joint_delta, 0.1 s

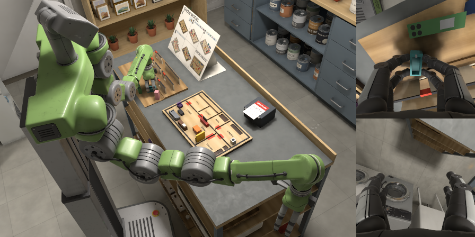R joints 26 52 34 23 126 140 59, 624 -465 298, 0 0 -100, 76 64 0, 126, tips 18 -74 147, 18 74 147, -18 74 147, -18 -74 147. L joints 63 2 37 57 40 -119 -119, 288 595 33, -1 0 -100, 11 99 0, 21, tips 18 19 146, 18 -17 146, -18 -18 146, -18 19 146. Torso joints 796. Base. Camera 244 -926 1353, 8 68 -73, 97 -21 -10

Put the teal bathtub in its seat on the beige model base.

L500497506502504493504486t500488496i500518493m500518493r500481493 B500500500
